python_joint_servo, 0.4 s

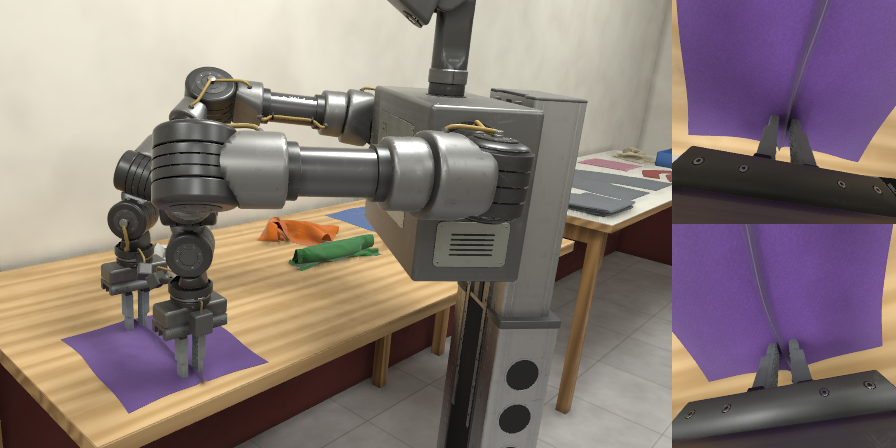R joints 98 3 -129 78 -54 15 -136, 576 -97 813, 0 0 -100, 84 54 0, 16. L joints 93 9 -115 102 -66 -2 124, 466 80 813, 0 -1 -100, -85 -53 0, 16. Torso joints 702. Base. Camera 413 1016 1346, -18 -94 -28, -98 16 7
right.servo_j([1.707, 0.060, -2.245, 1.356, -0.942, 0.263, -2.372])
right.gripper.move(0.016)
left.servo_j([1.625, 0.163, -2.000, 1.789, -1.144, -0.040, 2.165])
left.gripper.move(0.016)
torso.move(0.702)
base.move(0.000, 0.000, 0.000)

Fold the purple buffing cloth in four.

right.servo_j([1.704, 0.058, -2.246, 1.351, -0.940, 0.263, -2.374])
right.gripper.move(0.010)
left.servo_j([1.622, 0.158, -2.004, 1.779, -1.148, -0.038, 2.161])
left.gripper.move(0.010)
